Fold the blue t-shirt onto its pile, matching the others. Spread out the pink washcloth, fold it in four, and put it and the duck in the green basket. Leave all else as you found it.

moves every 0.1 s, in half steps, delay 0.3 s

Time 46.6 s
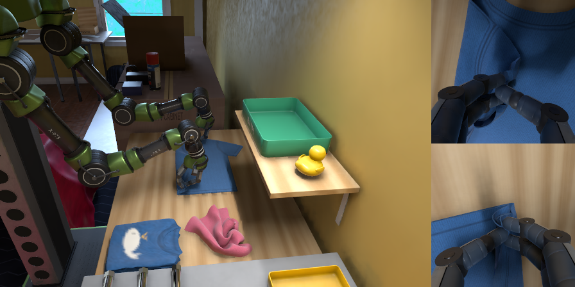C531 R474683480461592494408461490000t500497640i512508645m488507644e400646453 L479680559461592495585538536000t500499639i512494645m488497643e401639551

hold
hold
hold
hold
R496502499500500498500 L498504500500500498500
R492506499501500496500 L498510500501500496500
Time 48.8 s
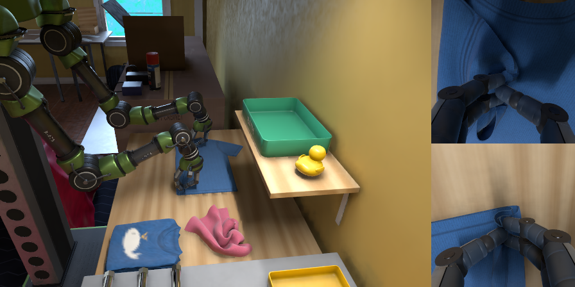C531 R473685480473596496404473490000t500497641i512508645m488507644e393649450 L479685559473596497590526536000t500500640i512494645m488496644e394643551

R506498501503500476500t500492502i500506501m500506501 L506498501503504476500
R506498501503500478500t500495500i500506500m500505500 L506498501503506476500t500505500i500494500m500494500
R506498501503500480500i500503500 L508498501503506478500i500496500m500496500
R512498502502500486500 L512500502502504484500
R518500503503500492500i500501500m500502500 L520498503
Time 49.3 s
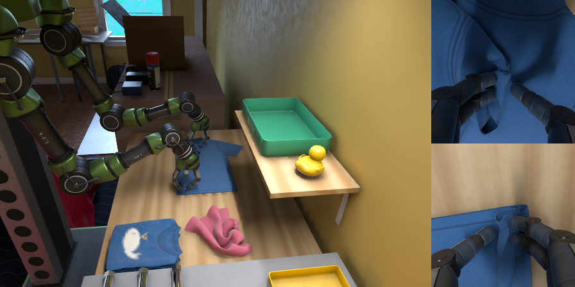C531 R474685480490600498401490490019t500481646i512517647m488517647e385651448 L481685559490600499594510533017t500518646i512484647m488484646e386647550

R524498503i500501500 L524500501501502496500
R524500501 L526500502501502496500
R524498503 L524498501501504496500
R522498503t500499500 L522498503501502496500t500501500i500499500m500499500
R522498503 L524498503501502496500
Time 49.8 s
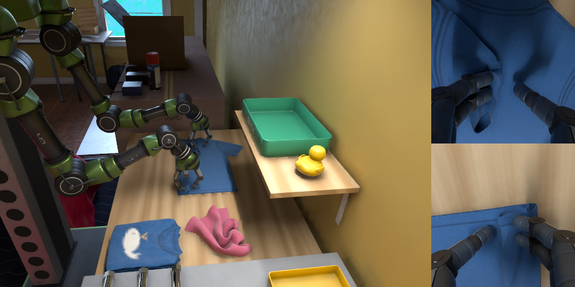C531 R478685481500600500401500489024t500479646i512520647m488520646e383652447 L485685560501600501595499530024t500521645i512480647m488480646e383648550

R522498503 L524498501501502496500
R522500503 L526498502501502496500
R524496503 L526498502501502496500
R526492502 L530492502501502496500
R530484502 L534484503501502494500
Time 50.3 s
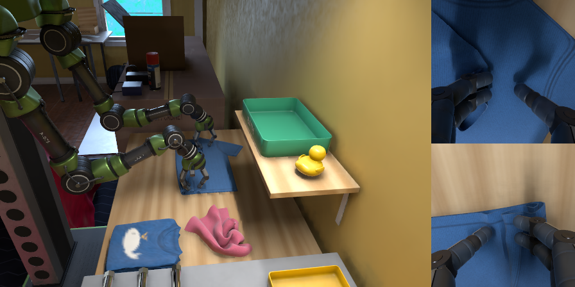C531 R483685482500600500401500489026t500478646i512521647m488521647e388651449 L491685560503600501596496528026t500522646i512479647m488479646e387646551

R532478505 L538478503501500494500
R530478504 L536478503501500494500
R522482503 L524484501
L510492501
L502496500
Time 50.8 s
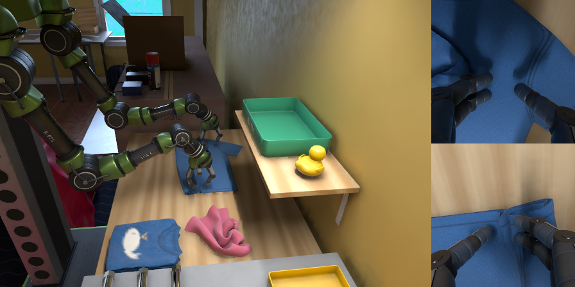C531 R490683482500600500401500489026t500478646i512520647m488521647e394649451 L498683561507600502596493527026t500522646i512479647m488479646e393644551

hold
hold
hold
hold
R496500499500500498500t500501500
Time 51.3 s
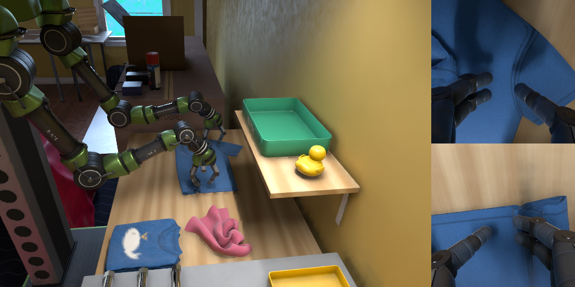C531 R493681483500600500401500489026t500478646i512520647m488521647e397647452 L502681561508600502596492527026t500522646i512479647m488479646e395642551

R486498498501500494500
R474496496502500488500i500499500
R466494495502500484500m500499500 L500498500
R464496495502500484500t500501500 L502498500
R464496495502500484500t500504499i500497499m500497499 L506498501
R464498495502500484500t500501500i500499500m500498500 L508498501
R466502495502500486500t500503499i500497499m500498499 L510498501
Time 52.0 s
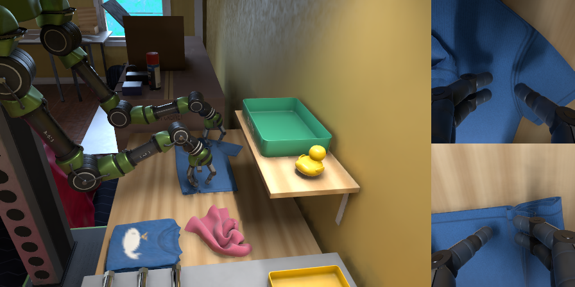C531 R490680482506600501401506489024t500479646i512520647m488521647e391650450 L502681561508600502596492527026t500522646i512479647m488479646e395642551

R468510495502500488500t500499500i500501500m500501500 L510498501
R471514494501500490500t500503499i500498499m500499499 L512496502500502502500
R472516496501500492500t500499501i500501501m500502501 L514496502
R478516497t500502500i500498500m500498500 L516498502
R486514498t500505498i500495499m500496499 L520498503500500502500
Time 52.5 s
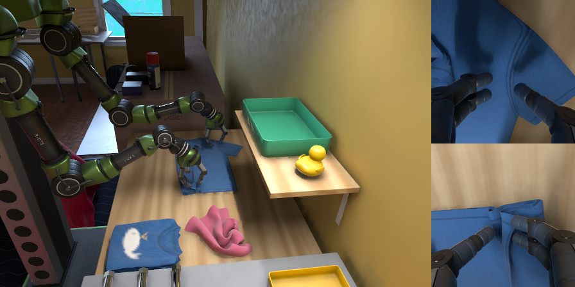C531 R482681481517599503402517490019t500481645i512518646m488518646e379653446 L504681562508600502596492527026t500522646i512479647m488479646e397641551

R492512499t500499500i500500501m500499500 L522496503
R494512499i500501501 L522496503500502502500
R494510499i500503501 L524496503
L523498505500502502500
R492502499i500502500 L526496504500502502500
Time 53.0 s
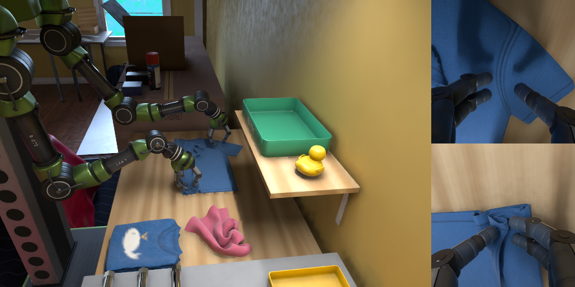C531 R479684481520598503403521490014t500485644i512515646m488516645e373654443 L508681562506600502596494526026t500522646i512479647m488479646e402638552

R490500499i500503500m500501501 L526496504
R486500498 L526496504500502502500
R484500498 L525496506
R484500498i500503501m500502501 L525496506500502502500
R484500498 L526496504
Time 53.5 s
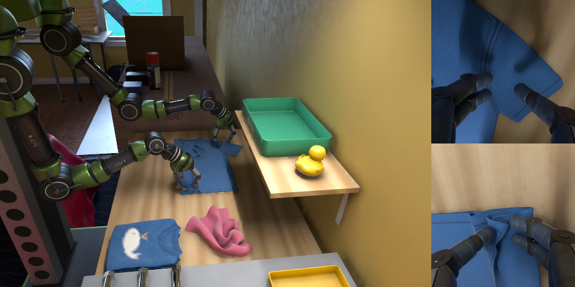C531 R477685481520598503403520490019t500481645i512516646m488517646e372654443 L514680563504600501597495525026t500522646i512479647m488479646e408633553

R484500496 L526496504500502502500
R484500496 L524496503
Rm500502501 L522496503500500502500
R494498499 L520498503500500502500
R498492500 L520496503
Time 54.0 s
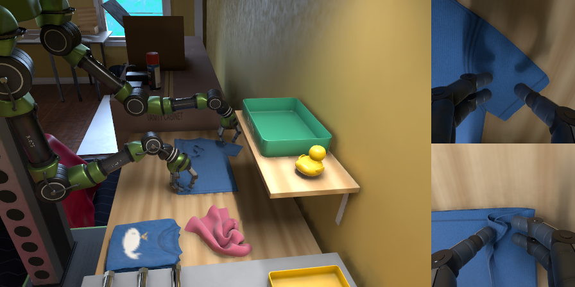C531 R474685480520598503403520490020t500481645i512518646m488517647e369654442 L520680564503600501597497524026t500522646i512479647m488479646e415627553

R502484500500500502500m500502500 L516498502500502502500
R504478501499500504500i500502501m500502500 L514496502
R506476501499500506500i500501500 L512496502
R514478502499500506500i500499500m500500499 L510496501
R526482504499500508500t500499501i500499500 L508498501
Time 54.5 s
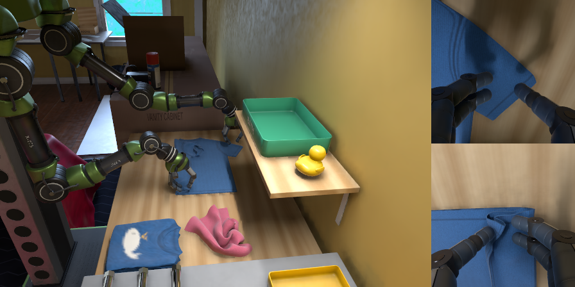C531 R473684480520598503403520490021t500481645i512519647m488518647e369654442 L525680565501600501597499523026t500522646i512479647m488479646e421621554

R534484505499500508500 L506498501500500500500
R536486505499500508500t500499500m500501500 L504498501
R536484505499500506500 L502498500
R534486505499500506500i500501500
R522488503
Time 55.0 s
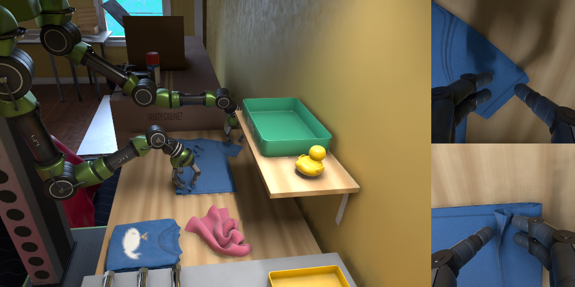C531 R478680481514599502402515490022t500480646i512519647m488519646e376653445 L528680565500600501597499523026t500522646i512479647m488479647e424617555

R510494501
hold
hold
hold
L498498500
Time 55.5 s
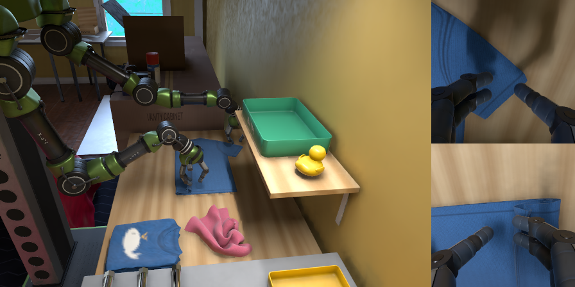C531 R484678482510599502401511489023t500480645i512520647m488520646e384652448 L529680565500600501597500523026t500522646i512479647m488479646e425616555

hold
R504500501
R512498500
R524498501500500502500 L498500500
R538496503
R552496505 L498502500
R562496505500500502500t500499500 L498502500
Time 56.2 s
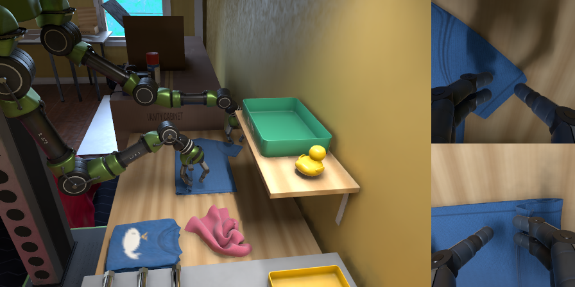C531 R485678482511599502401511489023t500480645i512520647m488520646e385651448 L529680565500600501597500523026t500522646i512479647m488479646e425616555

R570498506 L498502500
R574500507499500504500 L500504498
R574502509499500504500 L500506498
R570502506499500504500 L500506498
R562506505499500504500 L498508500
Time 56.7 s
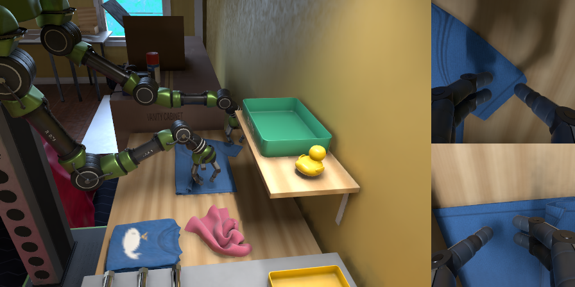C531 R497678483508600501401509489024t500479645i512520647m488520646e396648451 L529681565500600501597500523026t500522646i512479647m488479646e425615555

R552508503 L498508500
R542510504499500504500 L498508500
R532514505t500499500i500501499m500501500 L498508500
R524516503499500504500 L498508500e510490501
R518518501499500504500i500501500 L496510497e510492501
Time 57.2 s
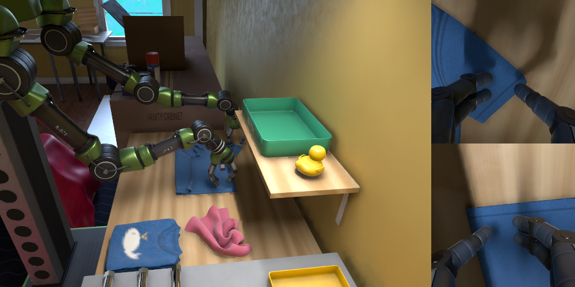C531 R512679484505600501401505489024t500479645i512520647m488520646e411640455 L530683565500600501597500522026t500522646i512479647m488479646e426614555

R512518500499500504500 L496510497e510492501
R508516501 L496508497
R502518500500500502500 L496508499
R500516500 L496506499
R500514500 L496506499
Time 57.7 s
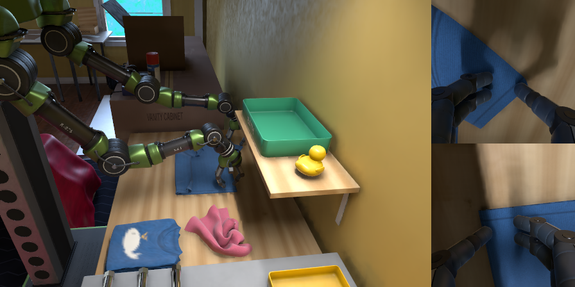C531 R518683485501600500401501489026t500478645i512521647m488520646e418636457 L530685565500600501597500523026t500522646i512479647m488479646e427613555

R498510498
R498508498 L496506499
hold
Rm500501501
hold
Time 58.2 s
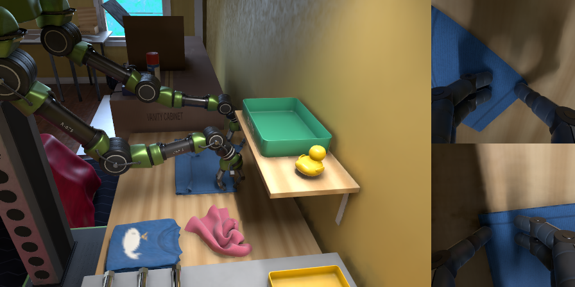C531 R519687485500600500401500489026t500478645i512521647m488520646e419636457 L530687565500600501597499523026t500522645i512479647m488479646e428612555

Lm500501500
R498506500 Li500501500
Lm500501501
Lm500500501
Rt500505498i500496499m500496499 L494504499t500494498i500505499m500504499
R494506499t500512496i500491497m500491497 L492504499t500487496i500510497m500510497
Rt500520492i500484495m500484495 L490504499t500479491i500516494m500516494
R492504499t500525488i500479492m500479492 Lt500475488i500520492m500520492
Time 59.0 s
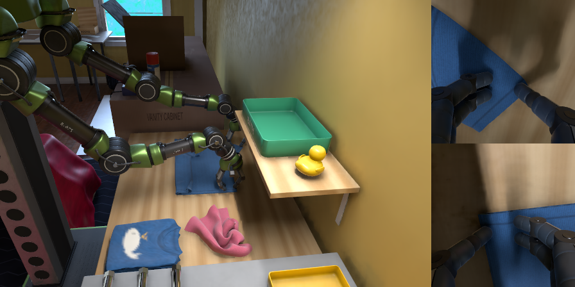C531 R519687485500600500401500489026t500478645i512521647m488521647e419635457 L530687565500600501597500523026t500522645i512479646m488479647e429611555

R492500499t500521489i500482493m500482493 L490500499i500517493m500516493
R490498499t500513494i500487495 L490498499t500491496i500510497m500510497
Rt500511495i500489496m500489496 L490496499t500495499i500507499m500507499
R492500497t500513494i500487495m500487495 L490496499t500513508i500492505m500491505
R492500497t500514493i500486494m500486494 Lt500505504i500497502m500497502
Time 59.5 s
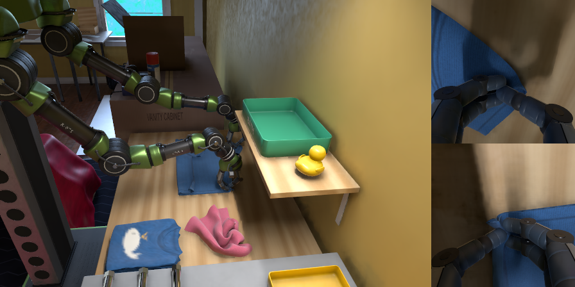C531 R518688485500600500401500489000t500496639i512508642m488508643e418636457 L529688565500600501597500523000t500500637i512495641m488495641e427614554

R492500499t500516491i500485493m500485493 L492500499t500510505i500495503m500495503
R492500499t500518490i500484492m500483492 L492500497t500497500i500503500m500503500
R492500499i500483492 L490500497t500489494i500510496m500510496
L490500497t500478487i500517491m500517491
R494500499 L492500499t500479486i500518491m500518491
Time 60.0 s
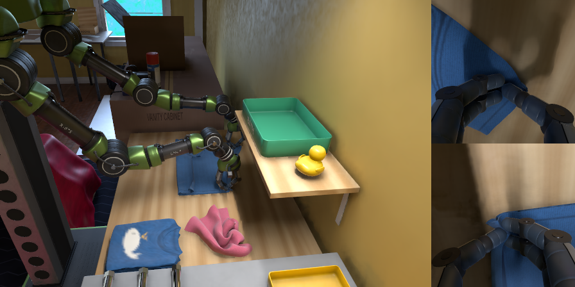C531 R517687485500600500401500489000t500495640i512507643m488507643e416637456 L528687565500600501597500523000t500507642i512493644m488493644e425616554

Rt500519489m500482491 L494498499t500481489i500516492
Ri500483491 Lt500483490
R496500499
Lt500484490i500515492m500515492
hold
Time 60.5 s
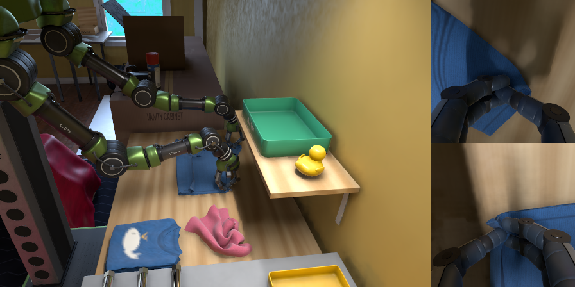C531 R516687485500600500401500489000t500496640i512507644m488507644e416638456 L527688564500600501597500523000t500500639i512499642m488499642e424618554

hold
Lt500483490
L498496500
L498490500t500489494i500510495m500510495
L496484499t500504502i500497501m500497501
L498484500t500513505i500489503m500489503
Lt500514505i500489503m500489503
L500494500t500514505i500488503m500488503
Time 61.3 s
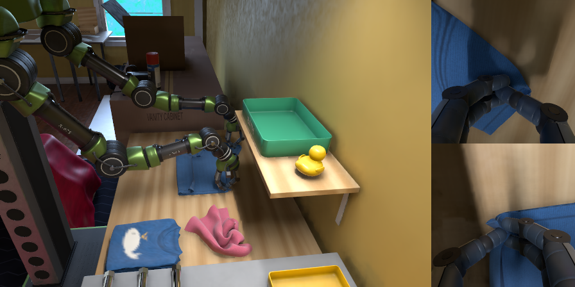C531 R515687485500600500401500489000t500496640i512507644m488507644e415638456 L527687564500600501597500523000t500500640i512499643m488499643e424618554

L500496500t500508502m500493501
L500494500t500507501i500492501m500493501
L500496500t500504500i500496500m500496500
Lt500506500i500494500m500494500
hold
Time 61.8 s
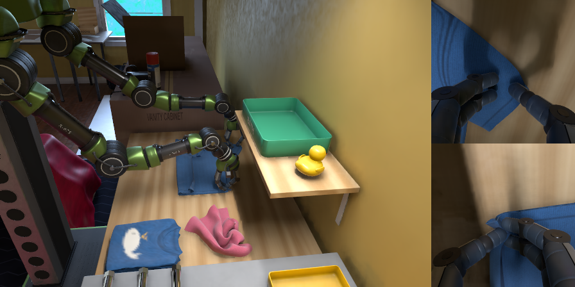C531 R515687485500600500401500489000t500496640i512507644m488507644e415638456 L527685564500600501597500523014t500516646i512485647m488485646e424618554

hold
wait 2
Lt500502500i500498500m500497500
L498498498
Lt500502500m500498500
hold
